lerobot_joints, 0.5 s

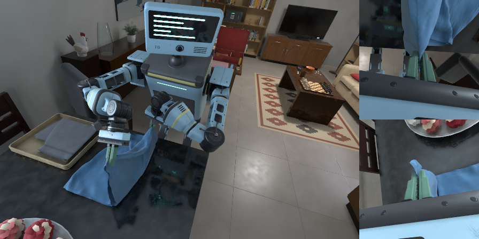R joints 112 22 -78 90 -129 74 73, 666 -51 1028, 67 16 -73, 1 -98 -21, 3. L joints 95 11 -74 123 -100 95 108, 295 -49 933, -11 -24 -96, 2 -97 24, 6. Torso joints 411. Base. Camera 1036 297 1610, -77 -20 -60, -32 94 10
{"right_j1.pos": 111.8, "right_j2.pos": 22.3, "right_j3.pos": -77.7, "right_j4.pos": 89.9, "right_j5.pos": -128.8, "right_j6.pos": 74.2, "right_j7.pos": 72.6, "right_grip.pos": 3, "left_j1.pos": 95.5, "left_j2.pos": 11.0, "left_j3.pos": -74.4, "left_j4.pos": 123.3, "left_j5.pos": -99.9, "left_j6.pos": 94.9, "left_j7.pos": 108.1, "left_grip.pos": 6, "t1.pos": 411.1, "forward.pos": 0.0, "left.pos": 0.0, "turn_left.pos": 0.0}

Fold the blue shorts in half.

{"right_j1.pos": 108.7, "right_j2.pos": 30.8, "right_j3.pos": -76.4, "right_j4.pos": 93.8, "right_j5.pos": -127.6, "right_j6.pos": 69.9, "right_j7.pos": 70.2, "right_grip.pos": 2, "left_j1.pos": 94.5, "left_j2.pos": 4.4, "left_j3.pos": -76.8, "left_j4.pos": 116.1, "left_j5.pos": -104.1, "left_j6.pos": 92.0, "left_j7.pos": 107.0, "left_grip.pos": 7, "t1.pos": 411.7, "forward.pos": 0.0, "left.pos": 0.1, "turn_left.pos": 0.0}
